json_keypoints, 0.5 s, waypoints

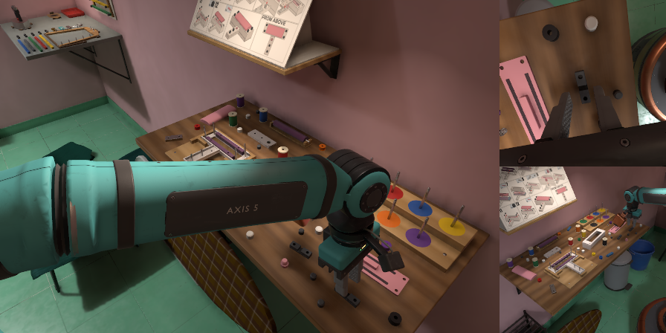R 554 -207 46, -1 -17 -99, -100 2 0, 30. Camera 214 -334 588, 51 59 -63, 74 -67 -3
{"arm": {"points": [554.9, -186.8, 164.7, 579.0, -207.5, 46.4, 529.4, -206.5, 46.5]}}

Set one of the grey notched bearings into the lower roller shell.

{"arm": {"points": [554.6, -192.1, 136.8, 578.4, -212.9, 18.4, 528.9, -211.6, 18.6]}}
